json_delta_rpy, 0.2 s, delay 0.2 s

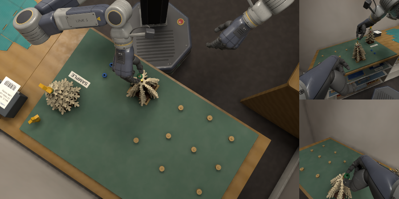R 454 -104 250, 21 36 -91, 91 -42 5, 9, tips 16 28 124, 16 60 126, 6 44 68, -10 41 61, -21 40 55. L 334 169 255, -21 -37 -91, -82 58 -5, 30, tips 15 -15 124, 15 -78 125, 6 -44 74, -10 -40 67, -21 -39 59. Base. Camera 651 -78 1173, -12 1 -99, 7 100 0

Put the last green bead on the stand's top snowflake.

{"right": {"position": {"x": 2.4, "y": 1.0, "z": -4.1}, "grip": 0.00}, "left": {"grip": 0.31}}
